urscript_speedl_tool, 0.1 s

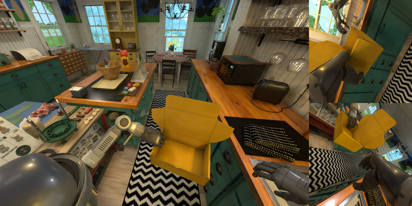R 405 466 155, 9 92 38, -62 -25 75, 56, tips 15 11 124, 21 82 125, 4 82 125, -13 83 122, -27 85 109. L 21 537 365, 39 86 32, -84 19 52, 4, tips 11 -37 122, 21 -56 124, 4 -54 126, -12 -54 122, -29 -57 110. Base. Head 26 36. Camera 660, 0 58 82, 100 0 0

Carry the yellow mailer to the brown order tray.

speedl(in_tool([-0.003, 0.006, 0.003, 0.00, 0.00, 0.00]), a=5) # right
rq_move(106) # right
set_thumb([0.000, 0.000, 0.000]) # right
set_index([0.000, 0.000, 0.000]) # right
set_middle([0.000, 0.000, 0.000]) # right
set_ring([0.000, 0.000, 0.000]) # right
set_little([0.000, 0.000, 0.000]) # right
speedl(in_tool([-0.004, 0.005, 0.004, 0.00, 0.00, 0.00]), a=5) # left
rq_move(255) # left
set_thumb([0.000, 0.000, 0.000]) # left
set_index([0.000, 0.000, 0.000]) # left
set_middle([0.000, 0.000, 0.000]) # left
set_ring([0.000, 0.000, 0.000]) # left
set_little([0.000, 0.000, 0.000]) # left
set_base([0.075, -0.028, 0.13])
set_head([0.00, 0.00])
